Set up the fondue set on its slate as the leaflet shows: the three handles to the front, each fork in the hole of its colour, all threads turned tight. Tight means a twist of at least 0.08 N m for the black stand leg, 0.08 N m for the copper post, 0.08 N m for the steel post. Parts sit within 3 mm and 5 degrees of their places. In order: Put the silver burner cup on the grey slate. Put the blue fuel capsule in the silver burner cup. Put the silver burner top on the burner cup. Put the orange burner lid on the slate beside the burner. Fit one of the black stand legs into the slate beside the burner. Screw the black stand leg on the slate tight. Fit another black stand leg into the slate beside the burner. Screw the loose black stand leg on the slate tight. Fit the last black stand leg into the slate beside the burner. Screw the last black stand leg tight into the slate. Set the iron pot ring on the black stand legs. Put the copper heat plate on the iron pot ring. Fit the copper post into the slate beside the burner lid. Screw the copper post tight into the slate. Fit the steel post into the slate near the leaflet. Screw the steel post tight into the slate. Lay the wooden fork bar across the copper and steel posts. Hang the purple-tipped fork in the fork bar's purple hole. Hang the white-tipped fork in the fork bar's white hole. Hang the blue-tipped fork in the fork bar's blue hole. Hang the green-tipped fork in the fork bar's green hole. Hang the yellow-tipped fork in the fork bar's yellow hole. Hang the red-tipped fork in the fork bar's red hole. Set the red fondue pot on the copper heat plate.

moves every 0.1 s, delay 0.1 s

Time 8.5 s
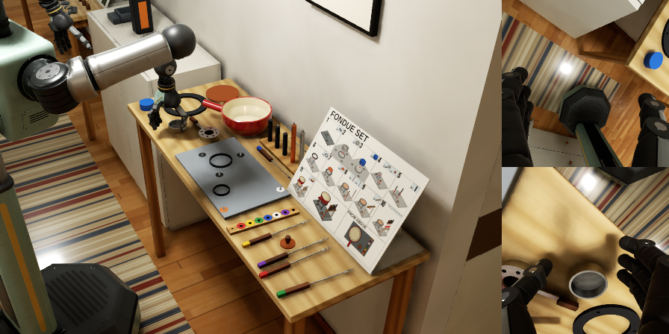C536 R423766686497600501404497527080t500450645i523547646m500547646r477547646e446660623 L325730774534594500580471447126t500576645i523426647m500426647r477426647e235666739

R508493532500508500500
R508494534500508500500
R506501525500506500500
R504509512
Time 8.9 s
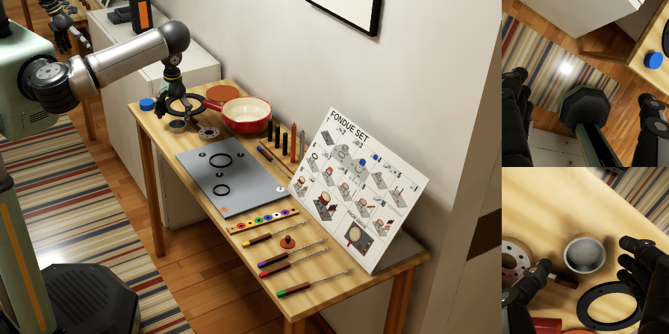C536 R426763700496600501408496538080t500450645i523547646m500547646r477547646e441661631 L325730774534594500580471447126t500576645i523426647m500426647r477426647e236666739

R502509503
hold
hold
hold
